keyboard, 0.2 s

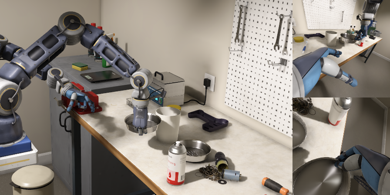R 18 710 1568, 6 84 53, -9 54 -84, 0, tips 12 33 104, 20 40 105, 5 43 105, -8 35 47. L -252 701 1749, 16 53 -83, -98 0 -19, 81, tips 13 11 103, 20 -89 104, 5 -90 105, -8 -34 55. Camera 836, 1 34 94, 100 -4 0

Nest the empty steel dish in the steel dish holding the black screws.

R> d17 s11 e7 j1
